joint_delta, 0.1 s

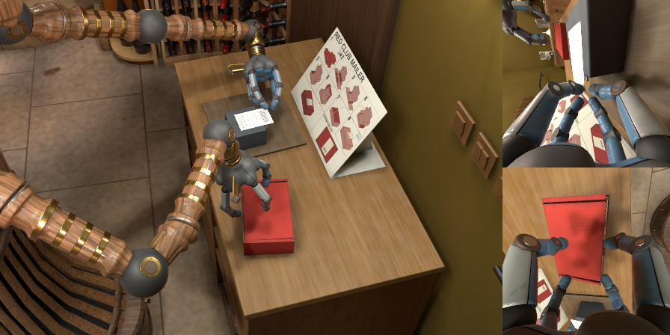R joints 27 60 -88 100 45 -92 -64, 701 -5 924, 28 0 -96, -66 72 -20, 97, tips 0 -59 179, 59 0 179, 0 58 179, -61 0 179. L joints 41 60 -64 16 119 -94 -72, 780 412 886, 16 -90 -42, -74 17 -65, 21, tips 0 20 179, 20 0 179, 0 -20 178, -20 0 179. Torso joints 412. Base. Camera 661 -1066 2329, 3 64 -77, 100 -4 0

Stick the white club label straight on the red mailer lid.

R526496459568406506547479t500512500i488500500m500488500r513500500 L530482492574489523540499t500500500i500500499m500500500r500500500 B500500500
